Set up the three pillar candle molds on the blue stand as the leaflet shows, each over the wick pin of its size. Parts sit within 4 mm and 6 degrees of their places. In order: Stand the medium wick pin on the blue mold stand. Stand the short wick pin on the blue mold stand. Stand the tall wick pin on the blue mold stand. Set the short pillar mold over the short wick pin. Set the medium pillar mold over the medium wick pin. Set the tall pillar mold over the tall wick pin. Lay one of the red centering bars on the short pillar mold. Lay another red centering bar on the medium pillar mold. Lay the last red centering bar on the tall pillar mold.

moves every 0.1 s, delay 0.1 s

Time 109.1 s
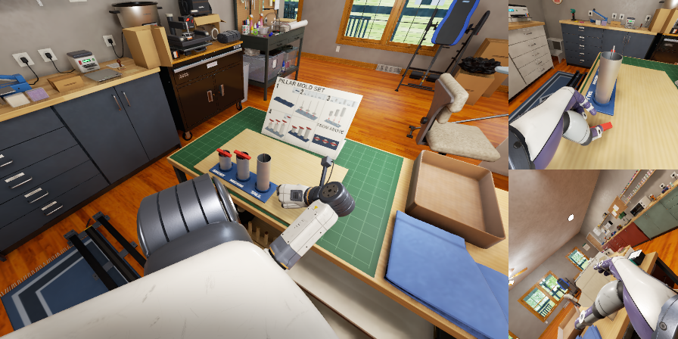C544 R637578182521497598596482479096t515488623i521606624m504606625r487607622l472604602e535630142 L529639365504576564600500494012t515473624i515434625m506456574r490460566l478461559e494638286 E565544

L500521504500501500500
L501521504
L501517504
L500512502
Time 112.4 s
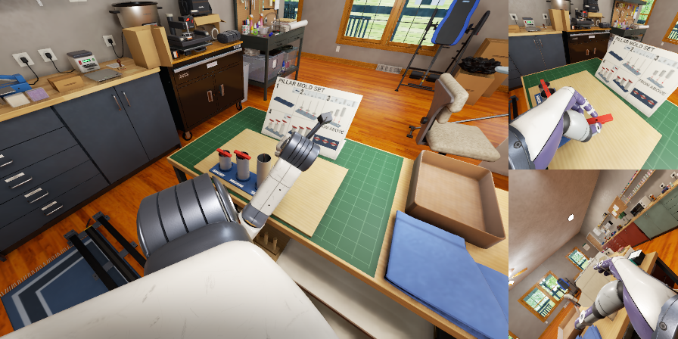C544 R637578182521497598596482479096t515488623i521606624m504606625r487607622l472604602e535630142 L537602379555576533552500415003t515466624i516442625m507455562r490458556l478458551e483633314 E565544

L492471514500518500500
L487470511500518500500
L482471506500518500500
L478474501500518499500e491488521
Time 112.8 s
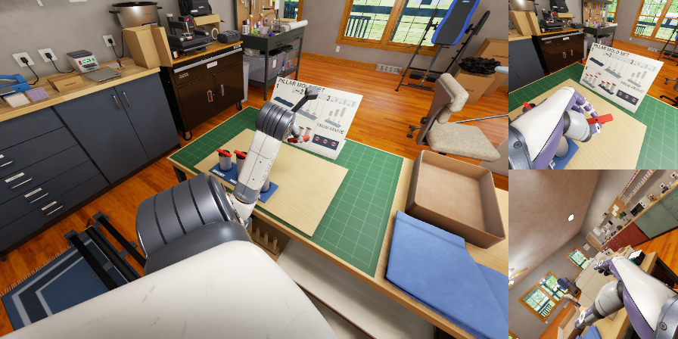C544 R637578182521497598596482479096t515488623i521606624m504606625r487607622l472604602e535630142 L532590383562577517527500404003t515466624i516442625m507455562r490458556l478458551e482627325 E565544

L475476496500518499500e483487519
L474481492500518500500e472488516
L474487490500518500500e465489510
L474492492500518500500e465492505
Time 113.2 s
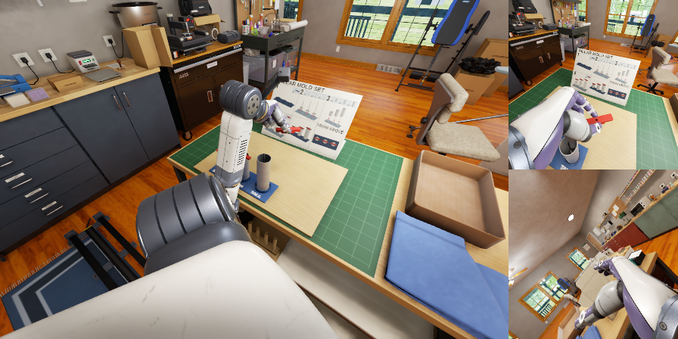C544 R637578182521497598596482479096t515488623i521606624m504606625r487607622l472604602e535630142 L523582380564576502503500400003t515466624i516442625m507455562r490458556l478458551e475623331 E565544

L476496496500518500500e470493502
L478500503500519500500e473493501
L478504510500519500500e473492500
L481513512500518500500e471495494
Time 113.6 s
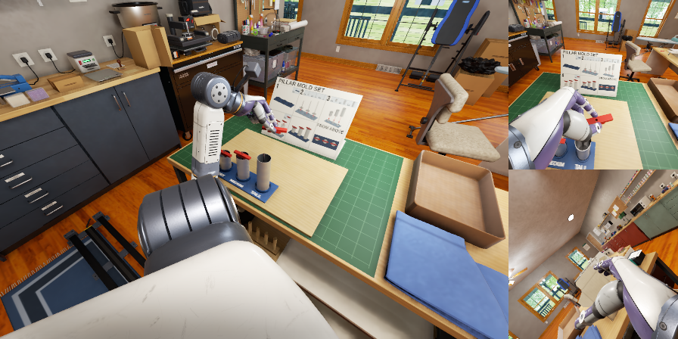C544 R637578182521497598596482479096t515488623i521606624m504606625r487607622l472604602e535630142 L512580379562577484475500403003t515466624i516442625m507455562r490458556l478458551e461619333 E565544

L486523510500518499500e469497488
L493532507499517499500e473500484
L498538503500516500500e485504485
L501535501500512500500
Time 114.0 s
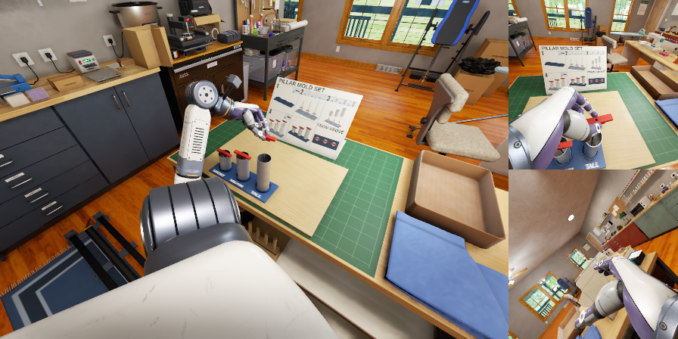C544 R637578182521497598596482479096t515488623i521606624m504606625r487607622l472604602e535630142 L507594382555576466447500415003t515466624i516442625m507455562r490458556l478458551e448618327 E565544

L501528501500507500500
L501516500
hold
hold
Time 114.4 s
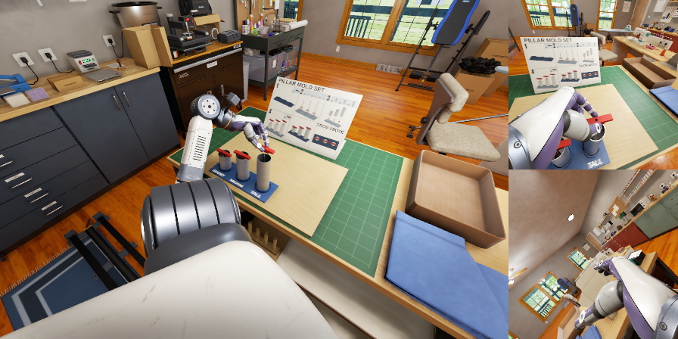C544 R637577182521497598596482479096t515488623i521606624m504606625r487607622l472604602e535630142 L507601382553576462442500419003t515466624i516442625m507455562r490458556l478458551e448620324 E565544

hold
L500502500499500501500t502492498r500499500
L499504500498499501500
L499507500
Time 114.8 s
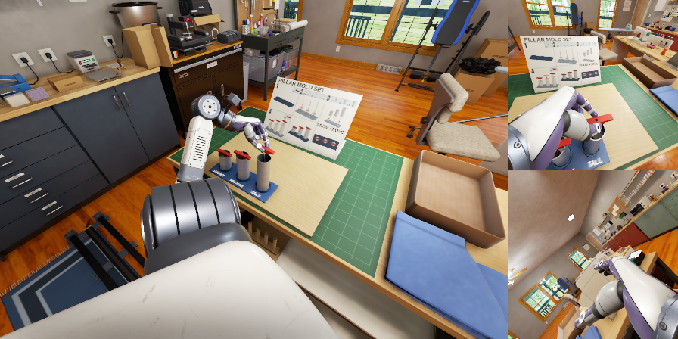C544 R637577182521497598596482479096t515488623i521606624m504606625r487607622l472604602e535630142 L507602382552576462442499418003t516466624i516442625m507455562r490457556l478458551e448620324 E565544

L500509500
L500509500
L500509500
L500510500
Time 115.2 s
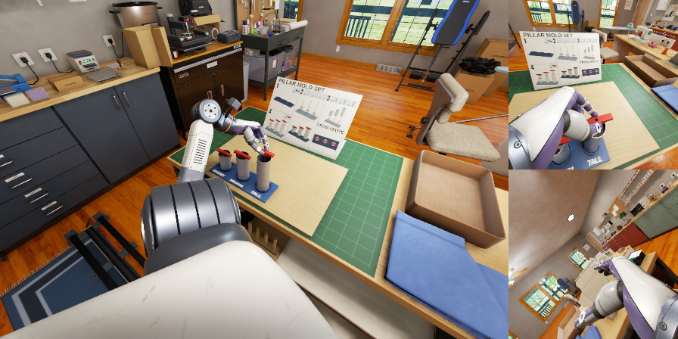C544 R637577182521497598596482479096t515488623i521606624m504606625r487607622l472604602e535630142 L507605382553576462443498418003t516466624i516441625m507455562r490457556l478458551e448622322 E565544

L500510500
L500509499
L500508499
L500505500
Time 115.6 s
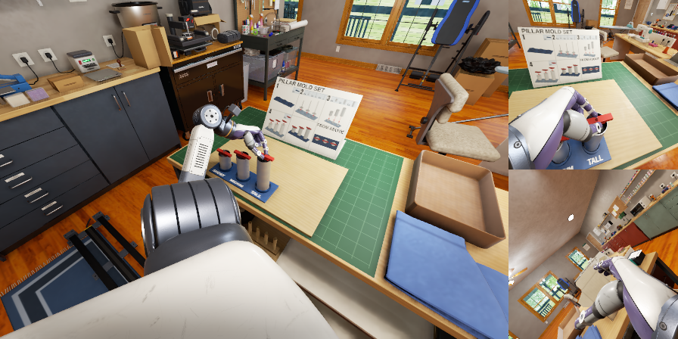C544 R637577182521497598596482479096t515488623i521606624m504606625r487607622l472604602e535630142 L507610382552576462443498418003t516466624i516441625m507455562r490457556l478458551e448623319 E565544

hold
hold
Lt500496499i500504499
Lt499500500i500500501
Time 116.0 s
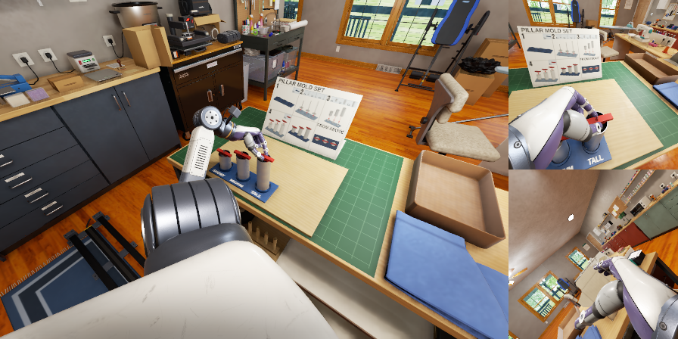C544 R637577182521497598596482479096t515488623i521606624m504606625r487607622l472604602e535630142 L507611382552576462443498418003t516466624i516442625m507455562r490457556l478458551e448623319 E565544

Lt500502500i500498500
Lt500504500i499496500
Lt500505500i499495499m500500502r500501502l500501501
Lm500503504r501503503l501503503
